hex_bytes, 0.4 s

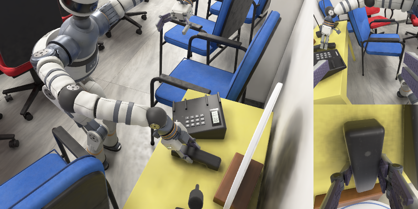R 107 792 546, 52 85 3, 38 -26 89, 43. L 47 583 1042, -48 36 -80, -84 10 54, 120. Camera 1552, -1 71 71, 100 2 0

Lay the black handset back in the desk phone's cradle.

72E9A15A87807A574DBF7800800800800800800000
